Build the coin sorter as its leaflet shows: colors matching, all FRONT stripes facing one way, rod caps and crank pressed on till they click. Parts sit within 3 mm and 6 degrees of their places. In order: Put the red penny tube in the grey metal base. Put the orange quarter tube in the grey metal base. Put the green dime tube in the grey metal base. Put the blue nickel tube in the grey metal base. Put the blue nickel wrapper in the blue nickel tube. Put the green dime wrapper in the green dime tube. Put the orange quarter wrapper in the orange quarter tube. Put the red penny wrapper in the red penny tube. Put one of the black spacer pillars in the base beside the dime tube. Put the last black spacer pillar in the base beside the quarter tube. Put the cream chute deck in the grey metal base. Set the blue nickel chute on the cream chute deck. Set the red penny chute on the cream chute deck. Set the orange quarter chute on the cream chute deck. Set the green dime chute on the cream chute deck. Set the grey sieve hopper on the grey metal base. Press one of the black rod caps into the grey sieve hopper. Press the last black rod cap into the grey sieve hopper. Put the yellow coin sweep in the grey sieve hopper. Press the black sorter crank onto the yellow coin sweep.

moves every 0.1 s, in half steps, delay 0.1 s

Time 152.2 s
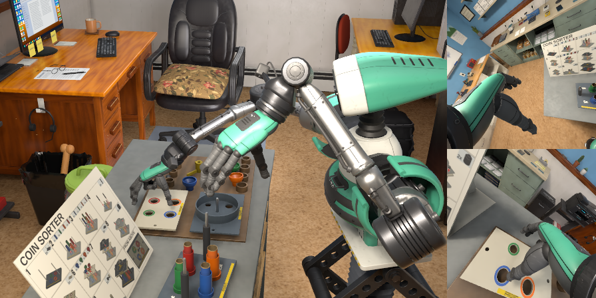C526 R446723606500599490400501509096t515491624i524603625m506603625r490540566l478540559e535662666 L507620467500600500593500537096t515512623i521394624m504394625r487393622l472396602e581631440

hold
hold
hold
R500500500
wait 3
Rt500499500i499501500r500500501
Rt500498500i498502500m500501500r500499516l501497507
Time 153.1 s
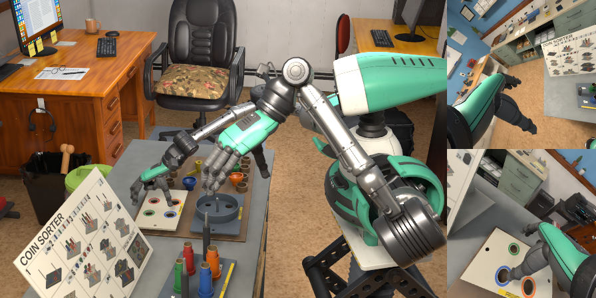C526 R447723606499599489400500510096t515491624i524603625m506603625r490540566l478540559e535662666 L507620467500600500593500537096t515512623i521394624m504394625r487393622l472396602e581631440

Rt500498499i498502499m499502500r498512541l501501528
Rt500498499i498502499m498503500r496544553l497527547
Rr497559538l493557538
Rr499553514l493558515
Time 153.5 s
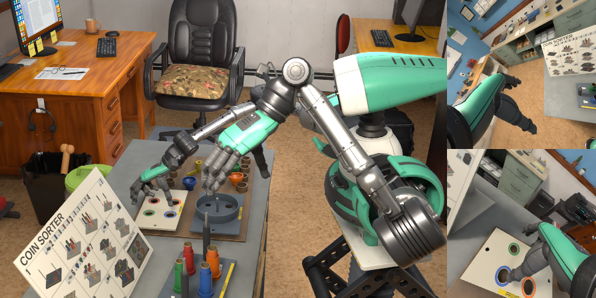C526 R447723606499599489400500510096t515489623i521605624m505606625r487565617l477550601e535662666 L507620467500600500593500537096t515512623i521394624m504394625r487393622l472396602e581631440

Rr501525500l496539495
Rr501513498l500515495
Rl500505498
Rl500502499
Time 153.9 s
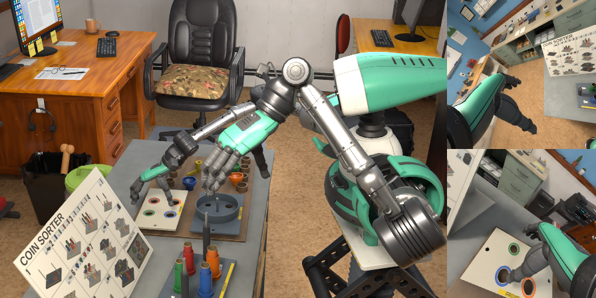C526 R447723606499599489400500510096t515488623i521606624m504606625r488606622l472602603e535662666 L507620467500600500593500537096t515512623i521394624m504394625r487393622l472396602e581631440

Rr500501500l500502499
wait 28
Rt500504501i500497501m500496500r500497500l500498501
Rt500503501m500497500
Rr500497500
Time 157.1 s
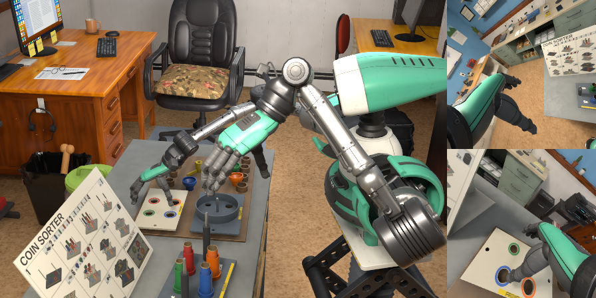C526 R447723606499599489400500510096t515490623i521604624m504604625r488605622l472602603e535662666 L507620467500600500593500537096t515512623i521394624m504394625r487393622l472396602e581631440

R500504500
R499514498
R499528496499500498500
R499540496
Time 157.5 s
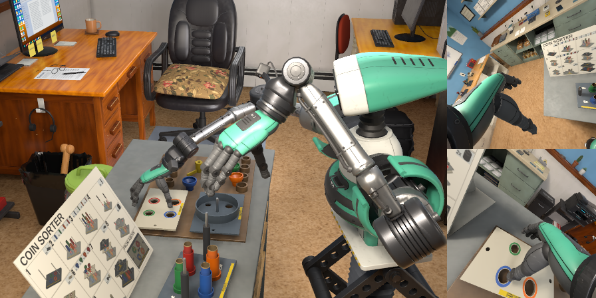C526 R446725605499599489400500510096t515491624i521603625m504603625r488603622l472602603e535662666 L507620467500600500593500537096t515512623i521394624m504394625r487393622l472396602e581631440

R500538497499500498500
R502530499
R500516500
R500508500
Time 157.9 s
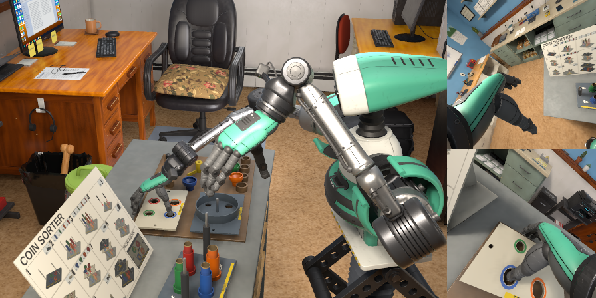C526 R446733605500599489400501510096t515491624i521603625m504603625r488603622l472602603e534665664 L507620467500600500593500537096t515512623i521394624m504394625r487393622l472396602e581631440

hold
hold
Rt500501501i500499501m500499500l500502499
Rt500508501i500493501m500495500r500496500l500499501
Rt500507501m500495500
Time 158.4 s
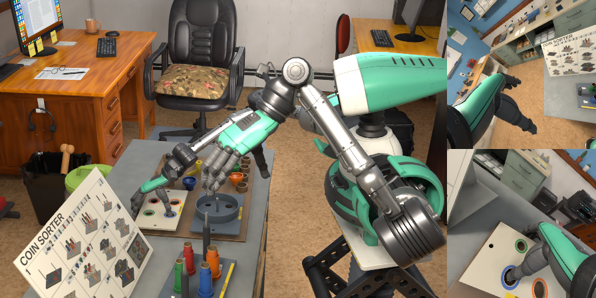C526 R446733605500599489400501510094t515493624i521601626m504602625r488603622l472603603e534666664 L507620467500600500593500537096t515512623i521394624m504394625r487393622l472396602e581631440

Ri500495500m500495500r500496500
Rt500503499i500497499m500495500r500496500l500497502
Rt500499500i500502500m500495500r500495500l500497502
Rm500495500
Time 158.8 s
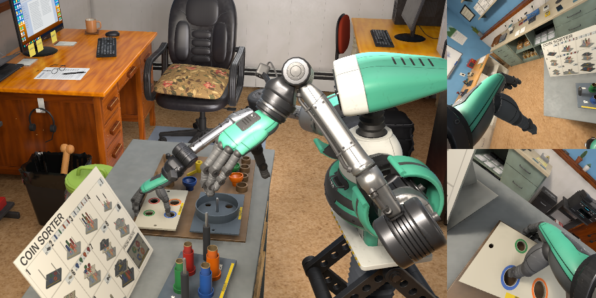C526 R446733605500599489400501510084t515498624i521596625m504596625r488598622l472600605e534666664 L507620467500600500593500537096t515512623i521394624m504394625r487393622l472396602e581631440

Rt500510501i500494501m500498500r500494500l500494502
Rt501527500i500485501m500496500l500494502
Rt502540497i499479500m500493500
Rt501540497i499480500m500490500r500495500
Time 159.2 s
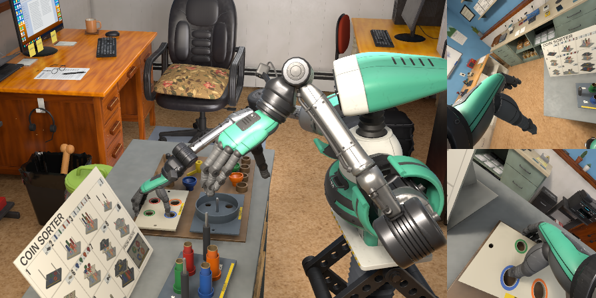C526 R446733605500599489400501510081t516499625i521595626m504595625r488595621l473590609e534666664 L507620467500600500593500537096t515512623i521394624m504394625r487393622l472396602e581631440

Ri500478500r500493501
Rm500489499
hold
Rt500538496r501494500
Rl499502499
Ri500484501m501490500
hold
Rl499505498
Rm500489500
Rr500493501
Ri499485501l498505498
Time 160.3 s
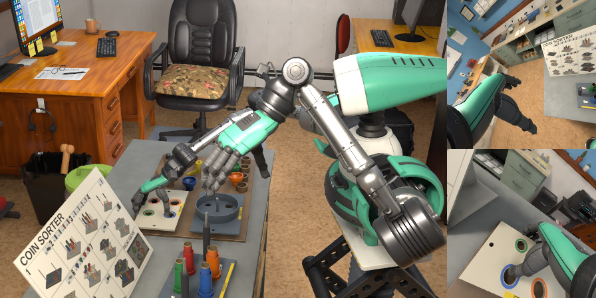C526 R446733605500599489400501510080t516502625i520596625m504596625r487596621l472590609e534666664 L507620467500600500593500537096t515512623i521394624m504394625r487393622l472396602e581631440

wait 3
R500488500
R500472500
R502446499
R502426496e502470506
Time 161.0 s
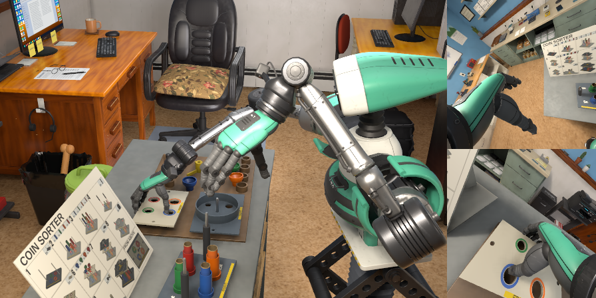C526 R446728605500599489400501510080t516502625i520597625m504596625r487596622l472590609e534664665 L507621467500600500593500537096t515512623i521394624m504394625r487393622l472396602e581631440

R504404489500502500500
R508396481502504499500
R512392467502504499500
R517400455
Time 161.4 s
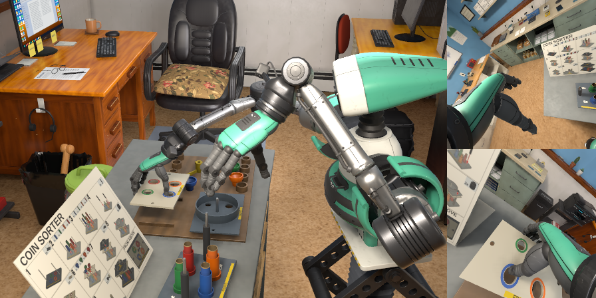C526 R448708601499599489401501512080t516502625i520597625m504596625r487596622l472590609e534657665 L507620467500600500593500537096t515512623i521394624m504394625r487393622l472396602e581631440

R523412440502502499500e480466475
R527426426502504499500e475462466
R533444411
R537458403502502499500
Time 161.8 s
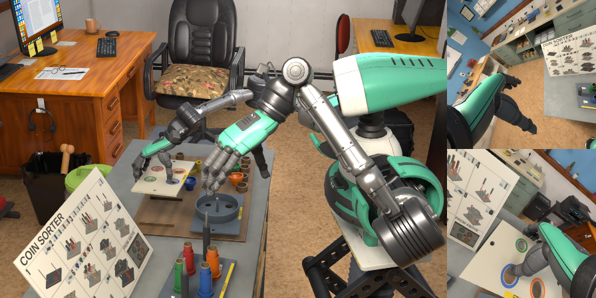C526 R453692587499599490401501514080t516502625i520597625m504596625r487596622l472590609e529650658 L507620467500600500593500537096t515512623i521394624m504394625r487393622l472396602e581631440

R538470399502504499500
R537474397
R538478399500502500500e466478427
R538480399501504502500e472476428
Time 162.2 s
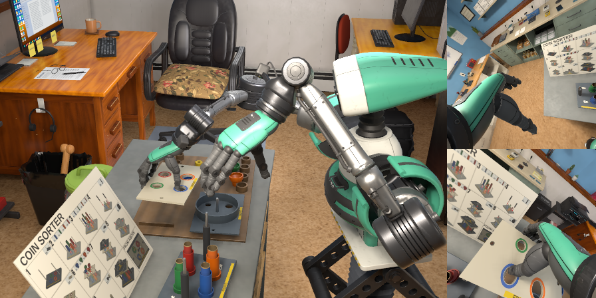C526 R462687565499600490401501516080t516502625i520597625m504596625r487596622l472590609e522647645 L507621467500600500593500537096t515512623i521394624m504394625r487393622l472396602e581631440

R540482397503504500500e473478416
R540486397e476482411
R540484397502502499500e483484413
R540490397e488488409
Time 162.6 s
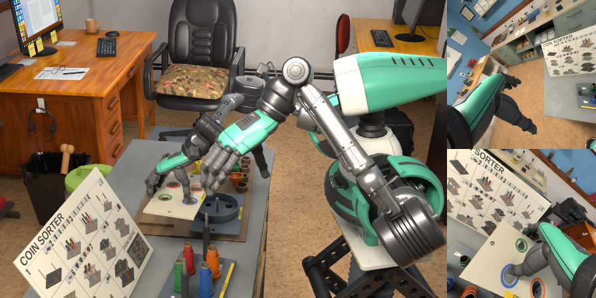C526 R470684544499600492402501519080t516502625i520597625m504596625r487596622l472590609e517643627 L507621467500600500593500537096t515512623i521394624m504394625r487393622l472396602e581631440

R539488396500502500500e494488404
R538494401501504502500e500490402
R532510419e502502421
R524530444e501512445
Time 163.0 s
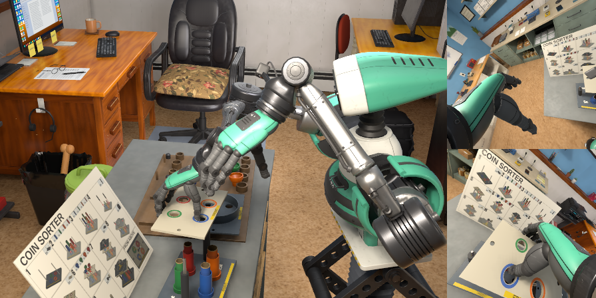C526 R477683526499600493402500521080t516502625i520597625m504596625r487596622l472590609e516641612 L507620467500600500593500537096t515512623i521394624m504394625r487393622l472396602e581631440

R511532473500502500500e500512469
R504526492
R500514500
R501506502
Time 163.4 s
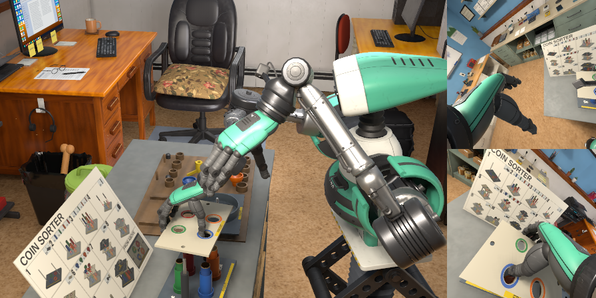C526 R479690520498600493402500522080t516502625i520597625m504596625r487596622l472591609e516644604 L507620467500600500593500537096t515512623i521394624m504394625r487393622l472396602e581631440

R501500502
hold
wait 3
R500500500502500499500
R500502500502498499500
